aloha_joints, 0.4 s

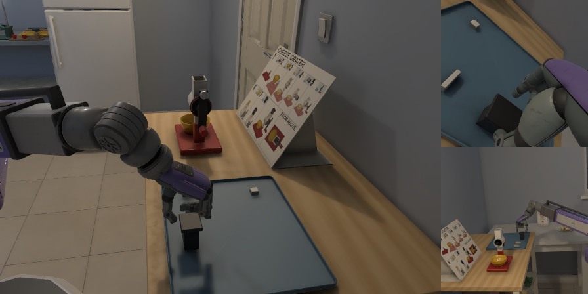R joints 52 102 110 23 -73 -38, 520 -466 76, 0 0 -100, 97 -25 0, 30, tips 15 13 122, 16 81 123, 6 36 86, -9 31 78, -18 32 70. Torso joints 499. Base. Camera 324 -971 509, 40 79 -46, 90 -44 3
[0.902, 1.788, 0.110, 0.394, -1.266, -0.668, 0.32, 0.015, 0.013, 0.122, 0.016, 0.081, 0.123, 0.006, 0.036, 0.086, -0.009, 0.031, 0.078, -0.018, 0.032, 0.070, 0.499, 0.000, 0.000, 0.000]

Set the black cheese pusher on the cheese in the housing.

[0.902, 1.770, 0.107, 0.396, -1.248, -0.675, 0.18, 0.015, 0.022, 0.122, 0.015, 0.071, 0.123, 0.006, 0.036, 0.086, -0.009, 0.031, 0.078, -0.018, 0.032, 0.071, 0.499, 0.000, 0.000, 0.000]
